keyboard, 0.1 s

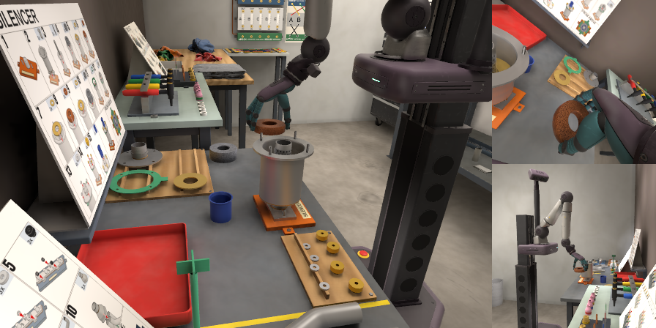R 75 316 935, 0 100 0, -99 0 -11, 85, tips 14 -3 125, 21 97 126, 4 98 125, -13 94 122, -27 95 107. Base. Camera 469, 1 42 91, 100 -2 0

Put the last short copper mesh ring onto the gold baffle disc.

> d1 r15 s18 x14
